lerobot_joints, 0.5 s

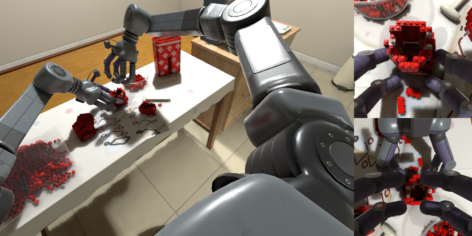R joints 104 48 -128 58 -31 73 173, 745 -283 846, 3 57 -82, 100 -2 2, 17, tips 22 -18 156, 22 18 156, -22 18 156, -22 -18 156. L joints 73 -8 -76 23 -76 63 -160, 753 -247 751, 1 -62 -79, -100 -2 -1, 60, tips 22 39 176, 22 -40 176, -22 -29 175, -22 29 175. Torso joints 488. Camera 108 -54 1308, 49 -45 -75, -68 -73 0
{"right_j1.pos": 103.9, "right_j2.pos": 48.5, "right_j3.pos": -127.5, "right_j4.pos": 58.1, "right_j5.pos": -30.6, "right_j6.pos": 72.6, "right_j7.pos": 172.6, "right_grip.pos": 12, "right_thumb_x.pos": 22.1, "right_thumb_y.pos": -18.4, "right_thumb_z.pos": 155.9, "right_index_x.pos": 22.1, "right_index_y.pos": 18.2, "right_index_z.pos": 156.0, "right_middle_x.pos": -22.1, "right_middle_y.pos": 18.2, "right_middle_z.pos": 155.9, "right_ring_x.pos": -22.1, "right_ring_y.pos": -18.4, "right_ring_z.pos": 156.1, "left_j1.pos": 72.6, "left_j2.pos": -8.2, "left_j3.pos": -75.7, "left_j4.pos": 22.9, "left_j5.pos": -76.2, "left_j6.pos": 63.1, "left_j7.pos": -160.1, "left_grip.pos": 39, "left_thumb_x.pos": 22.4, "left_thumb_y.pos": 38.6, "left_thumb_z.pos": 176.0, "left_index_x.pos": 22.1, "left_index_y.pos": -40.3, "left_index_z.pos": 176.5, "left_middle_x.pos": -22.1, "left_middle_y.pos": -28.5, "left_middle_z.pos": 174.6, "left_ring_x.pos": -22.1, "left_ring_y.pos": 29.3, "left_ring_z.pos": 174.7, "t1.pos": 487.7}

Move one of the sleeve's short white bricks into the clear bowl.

{"right_j1.pos": 102.9, "right_j2.pos": 48.9, "right_j3.pos": -127.1, "right_j4.pos": 59.8, "right_j5.pos": -30.5, "right_j6.pos": 71.5, "right_j7.pos": 172.3, "right_grip.pos": 11, "right_thumb_x.pos": 22.1, "right_thumb_y.pos": -18.8, "right_thumb_z.pos": 155.6, "right_index_x.pos": 22.1, "right_index_y.pos": 18.0, "right_index_z.pos": 156.1, "right_middle_x.pos": -22.1, "right_middle_y.pos": 18.3, "right_middle_z.pos": 155.8, "right_ring_x.pos": -22.1, "right_ring_y.pos": -19.0, "right_ring_z.pos": 156.1, "left_j1.pos": 72.6, "left_j2.pos": -8.2, "left_j3.pos": -75.7, "left_j4.pos": 22.8, "left_j5.pos": -76.2, "left_j6.pos": 63.2, "left_j7.pos": -160.1, "left_grip.pos": 30, "left_thumb_x.pos": 22.4, "left_thumb_y.pos": 29.1, "left_thumb_z.pos": 174.0, "left_index_x.pos": 24.1, "left_index_y.pos": -24.2, "left_index_z.pos": 173.4, "left_middle_x.pos": -22.1, "left_middle_y.pos": -24.4, "left_middle_z.pos": 173.8, "left_ring_x.pos": -22.1, "left_ring_y.pos": 25.8, "left_ring_z.pos": 173.6, "t1.pos": 487.6}
